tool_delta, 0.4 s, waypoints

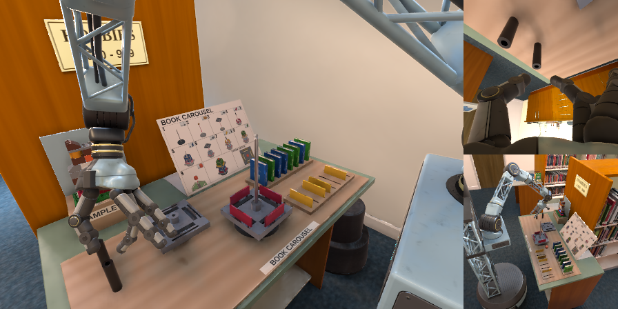R -274 360 349, -1 88 -47, 100 -1 -5, 38, tips 0 -32 176, 30 124 157, 0 29 178, -30 123 159. Camera 499, -2 43 90, 100 5 0

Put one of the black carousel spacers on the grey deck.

R501494516501499501500t500501500i500501500m500501500r500502498
